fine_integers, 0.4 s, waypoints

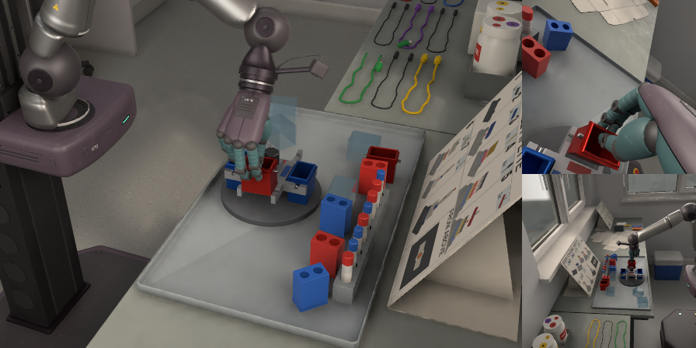R 525 -88 110, 2 8 -100, -4 -100 -8, 0, tips 14 40 124, 23 52 125, 6 54 125, -10 43 56, -22 41 51. Base. Camera 882 -968 778, -30 76 -58, 93 36 -1
52453,-8788,11039,-30614,641,-297,0,1418,3981,12388,2335,5250,12517,628,5405,12491,-1015,4265,5602,-2174,4136,5098,0,0,0

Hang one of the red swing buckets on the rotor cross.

52467,-8739,7275,-30612,651,-296,0,1572,5369,11890,2181,4621,12309,549,4803,12167,-1029,4293,5594,-2129,4136,5087,3,8,1
